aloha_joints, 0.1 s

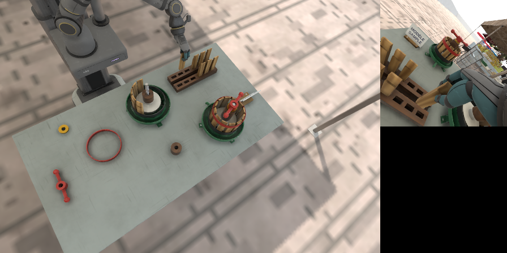R joints -58 28 0 89 -43 54 88, 402 381 943, 0 0 -100, 99 -12 0, 7, tips 13 31 104, 21 50 105, 6 51 105. Torso joints 507. Base. Camera 953 -88 1775, -25 32 -92, 56 82 13
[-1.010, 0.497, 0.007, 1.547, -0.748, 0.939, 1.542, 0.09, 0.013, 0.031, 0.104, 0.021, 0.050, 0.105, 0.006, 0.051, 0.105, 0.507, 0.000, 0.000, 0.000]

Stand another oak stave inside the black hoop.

[-0.955, 0.315, -0.043, 1.729, -0.732, 0.970, 1.568, 0.00, 0.014, 0.046, 0.099, 0.019, 0.043, 0.103, 0.005, 0.044, 0.102, 0.507, 0.000, 0.000, 0.000]
